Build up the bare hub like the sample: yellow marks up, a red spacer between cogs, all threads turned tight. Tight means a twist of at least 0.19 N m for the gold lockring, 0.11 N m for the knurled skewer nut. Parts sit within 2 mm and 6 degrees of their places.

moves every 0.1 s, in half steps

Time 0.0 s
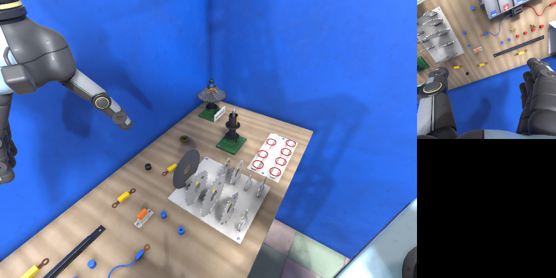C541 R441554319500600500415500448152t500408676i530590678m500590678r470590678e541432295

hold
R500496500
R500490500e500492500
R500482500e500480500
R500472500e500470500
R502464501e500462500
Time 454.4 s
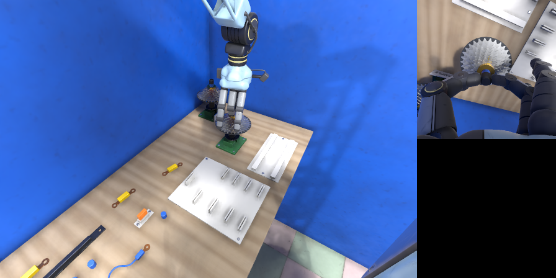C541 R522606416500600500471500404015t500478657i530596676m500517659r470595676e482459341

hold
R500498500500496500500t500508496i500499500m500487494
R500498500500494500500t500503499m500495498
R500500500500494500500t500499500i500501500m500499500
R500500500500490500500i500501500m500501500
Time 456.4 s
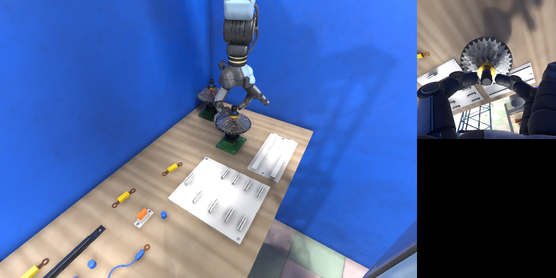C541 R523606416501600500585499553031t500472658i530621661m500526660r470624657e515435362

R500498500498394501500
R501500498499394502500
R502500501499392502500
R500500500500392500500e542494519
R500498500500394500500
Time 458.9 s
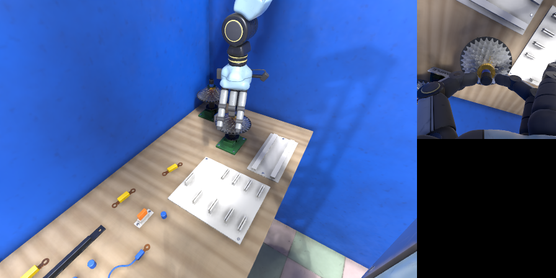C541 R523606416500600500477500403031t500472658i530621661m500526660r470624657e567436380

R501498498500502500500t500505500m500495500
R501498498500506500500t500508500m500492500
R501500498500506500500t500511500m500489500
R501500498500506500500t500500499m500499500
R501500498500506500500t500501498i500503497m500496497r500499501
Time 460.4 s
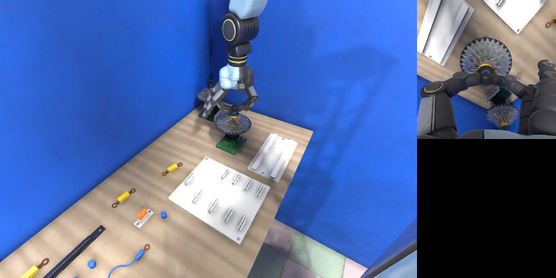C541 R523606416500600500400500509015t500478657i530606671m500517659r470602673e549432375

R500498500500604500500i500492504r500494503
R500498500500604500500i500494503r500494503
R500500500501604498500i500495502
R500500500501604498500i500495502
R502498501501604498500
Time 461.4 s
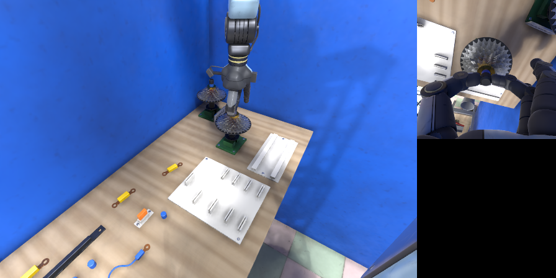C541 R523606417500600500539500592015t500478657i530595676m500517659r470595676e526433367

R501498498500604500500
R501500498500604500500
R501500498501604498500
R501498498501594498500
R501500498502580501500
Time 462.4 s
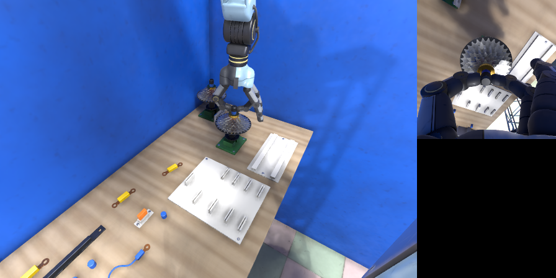C541 R523606416500600500598500480015t500478657i530595676m500517659r470595676e508438358

R500500500500490500500
hold
hold
hold
hold
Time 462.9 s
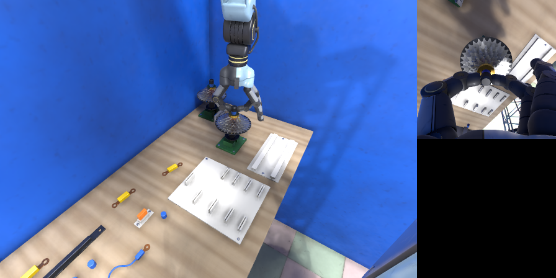C541 R523606416500600500599500488015t500479657i530595676m500517659r470595676e508438359

R502498501500508500500
R502498501500518500500
R502498499500522500500
R502496499500522500500
R502496501500514500500
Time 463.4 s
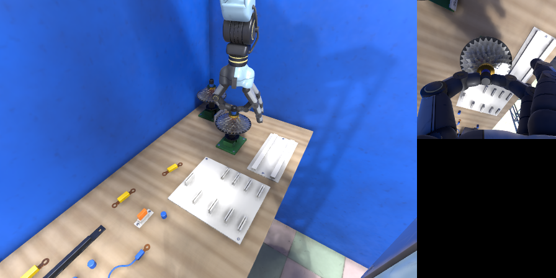C541 R523606416500600500597500474016t500478657i530595676m500517659r470595676e507438358

hold
R502498501
hold
Rt500508496m500488494
Rt500503499m500496499
Rt500499500m500500501
Rm500501500
Rt500499499
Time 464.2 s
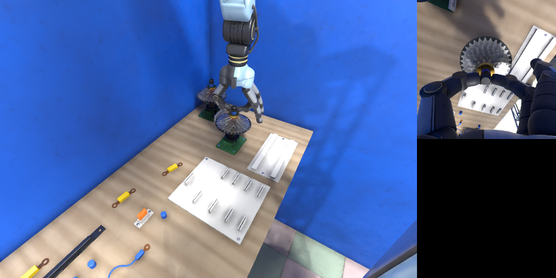C541 R523606416500600500596500473019t500476658i530595676m500519660r470595676e506438357

Rm500501499
Rt500498499m500503499
Rt500494501i500510495m500507500r500510495
Rt500494500i500519489r500517491
Ri500520488r500523486
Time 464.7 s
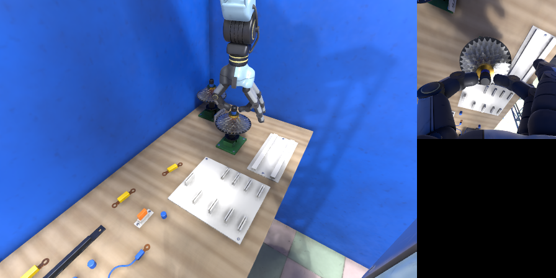C541 R523606416500600500596500473029t500472658i530604672m500524660r470604672e506438357

Rt500499500i500518488r500518487
Rt500501500i500511492r500510492
Ri500508494r500505496
Rr500507494
Rr500508493
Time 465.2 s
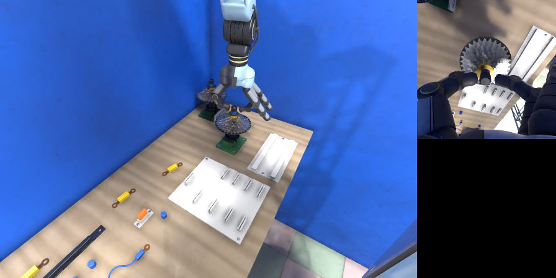C541 R523606416500600500596500473031t500471657i530623658m500526660r470620661e506438357

Ri500501499r500505496
Ri500501499
R500496500t500498500m500502500
R500480500t500495500m500506500
R501460498t500492501m500509501
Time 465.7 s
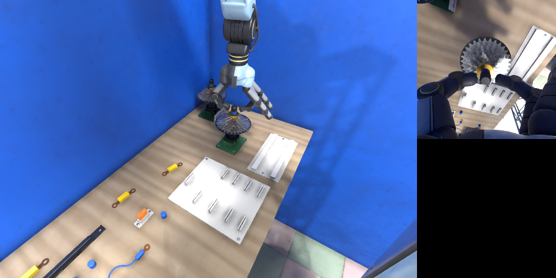C541 R523604416500600500596500473034t500470658i530625657m500528660r470624657e506437357

R506436493500490500500t500489506m500511506
R510420488500474500500t500488512m500509510
R521416477500448500500t500489515m500511515
R529426465498424499500
R539440453498410499500
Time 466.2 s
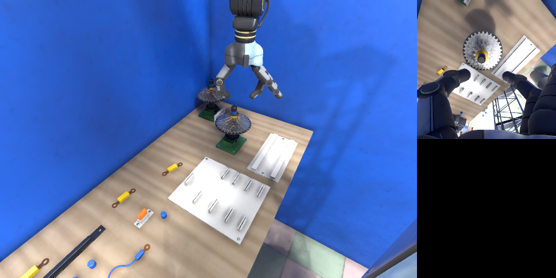C541 R527586411500600501600500507067t500454672i530625657m500545675r470625657e514419352

R545452447498408499500t500499502
R551462440498410499500t500499501
R552468438498412499500t500501499
R549474441498422499500
R544478448498438499500t500500499
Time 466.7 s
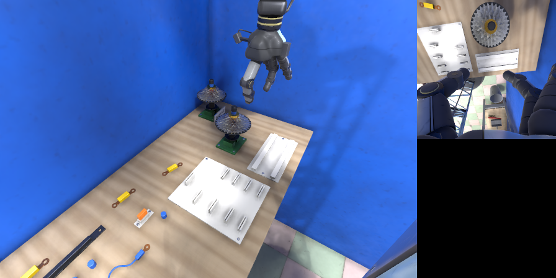C541 R539576397500600501565499576069t500453675i530625657m500545677r470625657e534401350

R532484462498462499500
R522488473498484501500
R510494486498496501500
hold
hold
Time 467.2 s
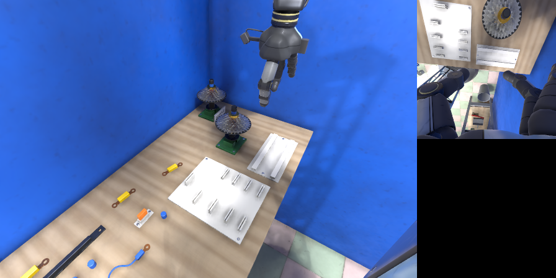C541 R545573391499600500550500587070t500452674i530625657m500545677r470625657e542396349

R500500500
hold
hold
hold
hold
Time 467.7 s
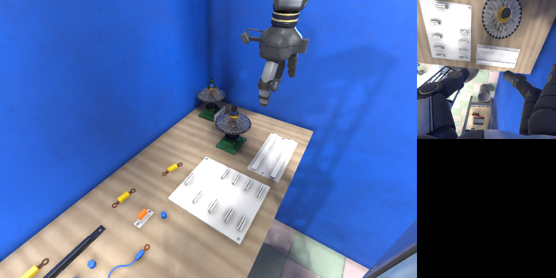C541 R545573391500600500550500586070t500452674i530625657m500545677r470625657e542396349

hold
hold
hold
hold
hold
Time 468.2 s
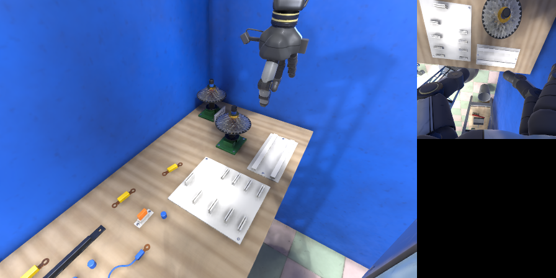C541 R545573391500600500550500586070t500452674i530625657m500545677r470625657e542396349

done
